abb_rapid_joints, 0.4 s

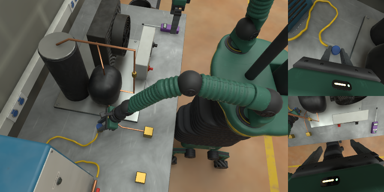R joints -24 5 -15 89 1 86 9, 430 -132 499, 0 0 -100, 0 -100 0, 110. L joints -4 73 -7 68 -2 5 14, 744 220 70, 57 8 -82, 14 -99 0, 35. Torso joints 741. Camera 539 575 1097, -1 -48 -88, -100 -7 5
T_ROB_R: MoveAbsJ [-24.1,5.1,-15.3,88.9,1.3,86.2,8.7], vmax, fine, tool0;
T_ROB_R: g_MoveTo 110.0;
T_ROB_L: MoveAbsJ [-4.1,72.8,-7.2,67.6,-2.2,5.0,14.2], vmax, fine, tool0;
T_ROB_L: g_MoveTo 34.7;
Set_torso [740.7];

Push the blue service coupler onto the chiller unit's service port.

T_ROB_R: MoveAbsJ [-24.1,4.8,-15.3,89.1,1.3,86.2,8.8], vmax, fine, tool0;
T_ROB_L: MoveAbsJ [-4.0,67.3,-6.8,71.5,-2.5,6.6,13.6], vmax, fine, tool0;
T_ROB_L: g_MoveTo 25.3;
